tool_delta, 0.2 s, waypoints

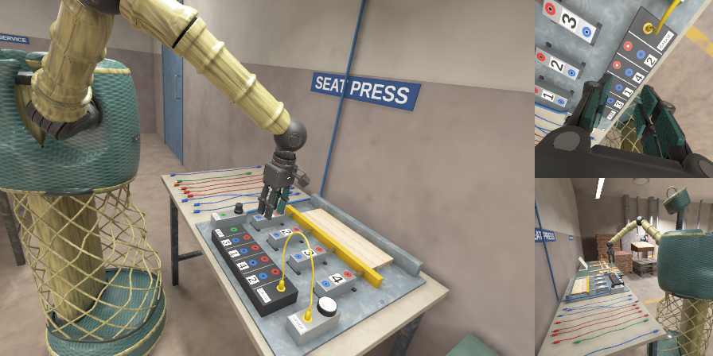R 58 377 689, -8 99 8, -69 0 -72, 42. Base. Camera 649, 5 38 92, 99 -12 0

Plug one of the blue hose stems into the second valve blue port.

R452478516497485484500 B500500500
